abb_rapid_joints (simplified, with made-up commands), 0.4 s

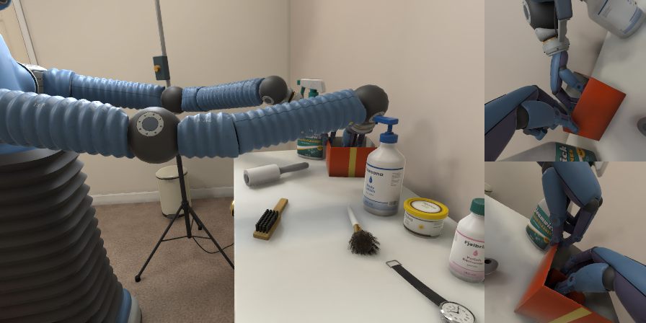R joints 81 12 -35 28 79 -74 -56, 1059 -199 32, -1 20 -98, 53 83 16, 24, tips 16 20 145, 23 60 142, 6 60 142, -11 57 138. L joints 84 6 -74 62 31 -53 28, 1029 -131 83, 43 12 -90, -79 52 -31, 0, tips 16 -34 144, 15 -48 143, 6 -36 76, -9 -35 58. Torso joints 274. Camera 623 -909 318, 15 93 -33, 98 -18 -5
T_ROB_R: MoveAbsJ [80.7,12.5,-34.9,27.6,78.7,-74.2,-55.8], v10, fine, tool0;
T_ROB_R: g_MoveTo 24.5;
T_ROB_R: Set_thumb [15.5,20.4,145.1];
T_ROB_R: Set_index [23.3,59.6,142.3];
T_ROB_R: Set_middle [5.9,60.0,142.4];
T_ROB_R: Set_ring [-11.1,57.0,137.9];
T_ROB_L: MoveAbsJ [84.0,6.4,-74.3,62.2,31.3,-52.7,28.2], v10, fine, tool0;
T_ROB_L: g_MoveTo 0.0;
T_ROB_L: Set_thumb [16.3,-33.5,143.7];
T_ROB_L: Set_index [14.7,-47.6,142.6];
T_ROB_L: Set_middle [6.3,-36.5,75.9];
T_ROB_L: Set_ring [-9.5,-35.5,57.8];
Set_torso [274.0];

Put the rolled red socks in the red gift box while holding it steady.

T_ROB_R: g_MoveTo 52.5;
T_ROB_R: Set_thumb [14.4,6.8,143.9];
T_ROB_R: Set_index [23.1,76.2,142.7];
T_ROB_R: Set_middle [6.0,76.0,142.5];
T_ROB_R: Set_ring [-10.2,74.8,137.3];
T_ROB_L: Set_thumb [15.7,-43.6,142.7];
T_ROB_L: Set_index [16.5,-35.7,137.3];
T_ROB_L: Set_middle [6.4,-36.1,73.6];
